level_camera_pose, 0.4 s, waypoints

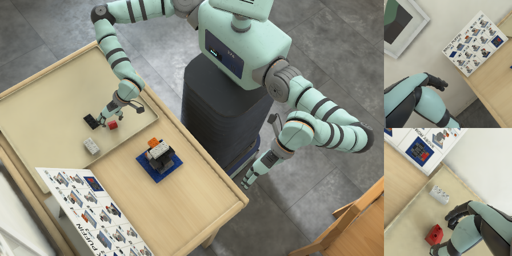R -204 1424 733, 0 100 1, -90 0 -43, 52, tips 13 7 105, 17 71 106, 4 72 105. L 260 1105 417, 0 100 0, 72 0 69, 81, tips 13 10 103, 18 -89 104, 3 -90 105. Base. Camera 2324, 6 89 45, 100 -7 0
R449856433500600501410500457052t500500500i500500500m500500500 L565776354500600500572500569081t500500500i500500500m500500500 B500500500

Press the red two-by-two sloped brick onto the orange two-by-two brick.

R449858433500600500410500457046t500505500i500497500m500495500
